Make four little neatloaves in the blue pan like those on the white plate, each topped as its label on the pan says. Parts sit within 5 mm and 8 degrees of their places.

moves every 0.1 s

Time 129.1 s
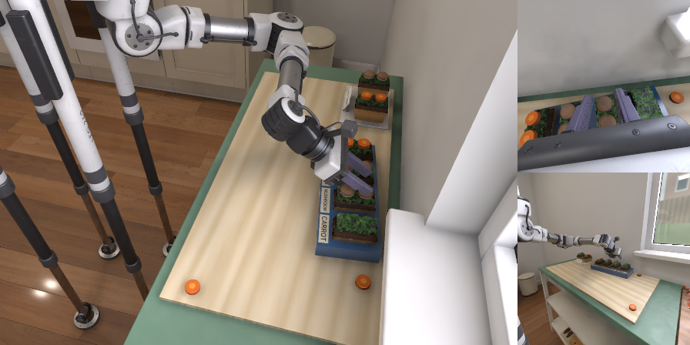C546 R557656393578562488485500401042e516623490

R469488465501502503500e515467461
R467494463500502503500e512469457
R467499462500502503500e510469457
R469503461501502503500e506483453
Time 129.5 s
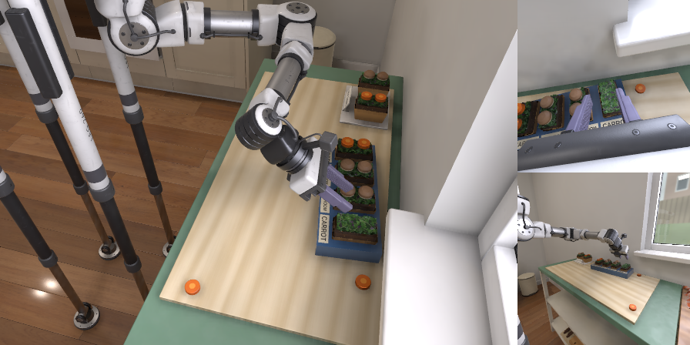C546 R543653377574565486482500402042e522609472

R476511460501502503500e502502455
R486519460500502503500e499511460
R502530466500502503500e498513471
R515535472500503503500e497516480
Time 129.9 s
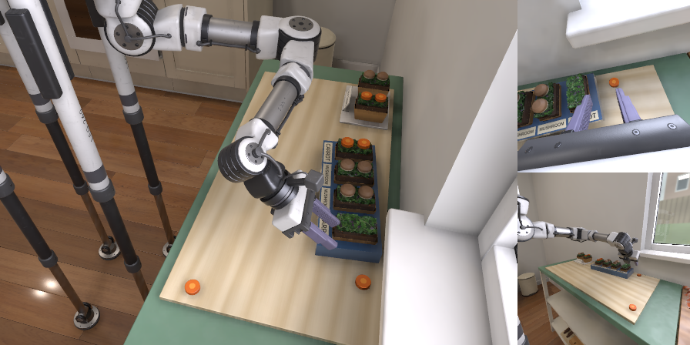C546 R537661361571569485479500402042e522611455

R524537479500503503500
R527536484500502503500
R524530490500502502500
R518522494500502501500
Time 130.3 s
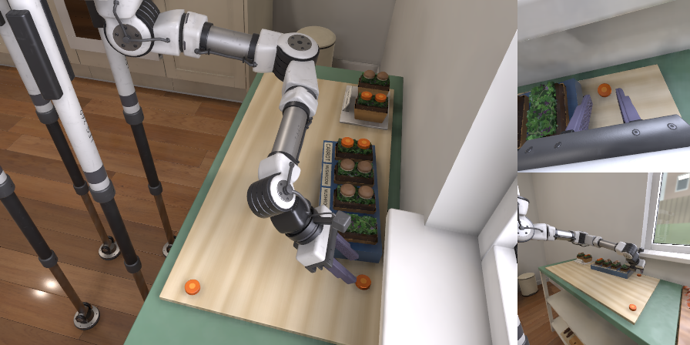C546 R547676353568572483476500403042e521618451

R511511498
hold
hold
hold
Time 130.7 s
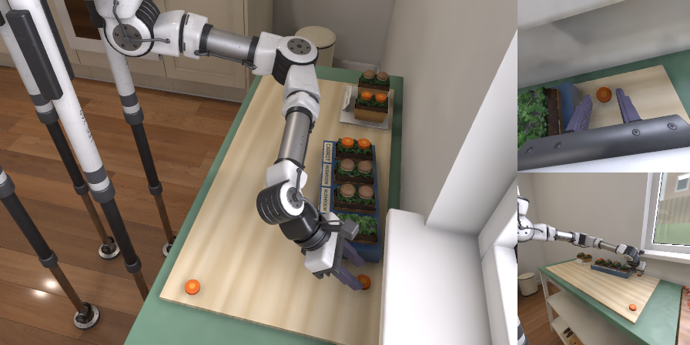C546 R550678353568572483475500403042e520620451

R504504500500500501497
R508508499501500501496
R508509498
R506507498
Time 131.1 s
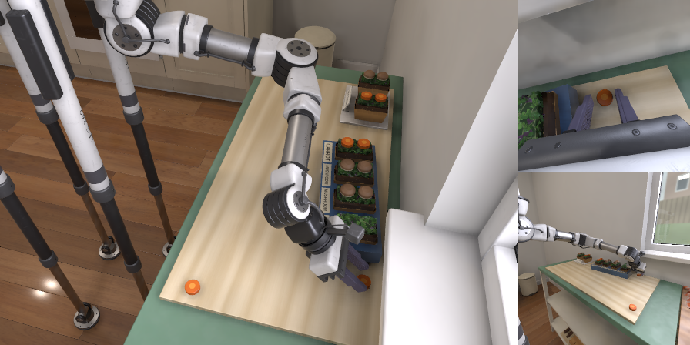C546 R552681353567572483475500403038e520621450

R504504499500500500497
R502502500
R501501500500500500497
hold
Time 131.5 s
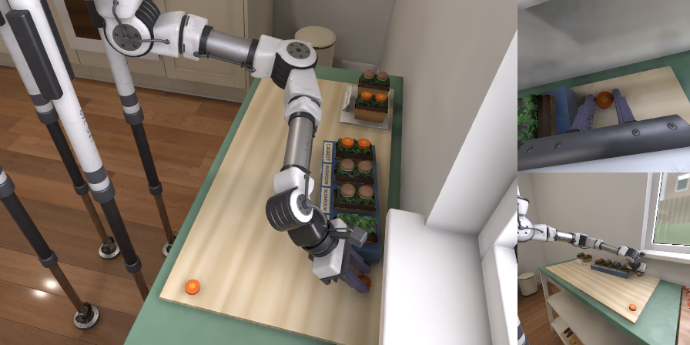C546 R554682352567573483475500403032e520621450

R500500500500500500497
hold
R500500500499500500497
hold
